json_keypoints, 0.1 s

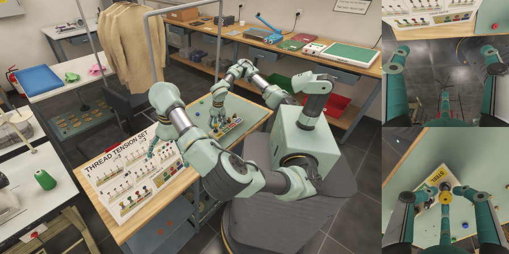R 391 -232 894, 0 0 -100, 98 -22 0, 35, tips 0 -26 147, 22 13 147, -22 13 146. L 503 215 1125, 0 0 -100, -9 -100 0, 142, tips 0 82 147, 71 -41 147, -71 -41 147. Base. Camera 306 666 1664, 20 -73 -66, -97 -24 -3
{"right": {"points": [391.0, -232.1, 1014.0, 364.2, -226.1, 893.9, 418.1, -238.2, 894.0], "thumb": [0.0, -25.6, 146.7], "index": [22.1, 12.6, 146.7], "middle": [-22.4, 12.9, 146.4]}, "left": {"points": [503.2, 214.6, 1244.9, 495.5, 133.9, 1124.9, 510.5, 295.3, 1124.9], "thumb": [0.0, 82.0, 146.6], "index": [71.1, -41.0, 146.5], "middle": [-71.1, -41.0, 146.5]}, "base": [0.0, 0.0, 0.000]}

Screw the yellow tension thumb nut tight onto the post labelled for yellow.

{"right": {"points": [390.7, -232.1, 1013.7, 368.0, -233.9, 893.7, 413.4, -230.3, 893.7], "thumb": [0.0, -21.2, 146.7], "index": [17.7, 10.6, 146.7], "middle": [-18.9, 10.9, 146.4]}, "left": {"points": [503.2, 214.6, 1244.8, 495.6, 133.8, 1124.9, 510.5, 295.3, 1124.8]}}
